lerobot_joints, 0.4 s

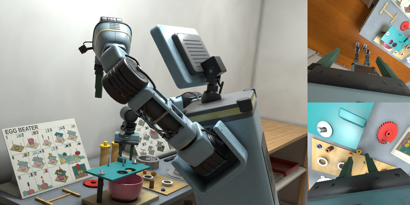R joints 120 61 -111 99 93 -78 -68, 487 -375 951, 0 0 -100, 97 25 -1, 37. L joints 152 31 -90 87 -52 112 -116, 406 161 1332, 0 0 -100, 0 -100 0, 110. Torso joints 462. Base. Camera -104 1510 1544, 24 -96 -16, -96 -26 9
{"right_j1.pos": 119.6, "right_j2.pos": 60.9, "right_j3.pos": -110.9, "right_j4.pos": 98.7, "right_j5.pos": 93.3, "right_j6.pos": -77.8, "right_j7.pos": -68.2, "right_grip.pos": 34, "left_j1.pos": 152.3, "left_j2.pos": 31.3, "left_j3.pos": -89.8, "left_j4.pos": 87.4, "left_j5.pos": -52.4, "left_j6.pos": 112.5, "left_j7.pos": -116.0, "left_grip.pos": 100, "t1.pos": 462.5, "forward.pos": 0.0, "left.pos": 0.0, "turn_left.pos": 0.0}

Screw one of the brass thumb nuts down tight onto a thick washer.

{"right_j1.pos": 114.9, "right_j2.pos": 60.9, "right_j3.pos": -114.2, "right_j4.pos": 95.0, "right_j5.pos": 91.0, "right_j6.pos": -70.4, "right_j7.pos": -40.8, "right_grip.pos": 34, "left_j1.pos": 152.6, "left_j2.pos": 31.2, "left_j3.pos": -89.6, "left_j4.pos": 87.2, "left_j5.pos": -52.3, "left_j6.pos": 112.7, "left_j7.pos": -116.0, "left_grip.pos": 100, "t1.pos": 461.3, "forward.pos": 0.0, "left.pos": 0.2, "turn_left.pos": 0.0}
